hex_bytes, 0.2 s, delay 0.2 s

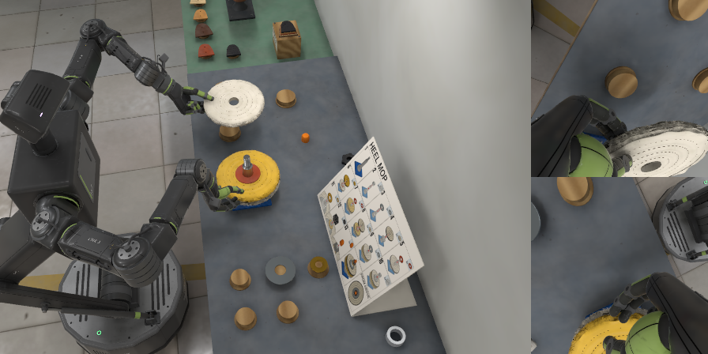R -111 1239 851, 73 51 45, -43 86 -26, 23, tips 15 27 124, 24 66 125, 6 66 126, -10 41 66, -22 39 59. L -209 1198 1208, 99 7 -12, 7 -100 0, 10, tips 14 -34 123, 24 -59 124, 7 -60 124, -11 -43 56, -22 -42 51. Base. Camera 2182, -2 80 60, 100 2 0

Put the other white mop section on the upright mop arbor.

A048868907F3AAC99FC2080080080080080080080080080080080080080080080061E8A090A7EB69B80FFFF800800800800800800800800800800800800800800800800800800
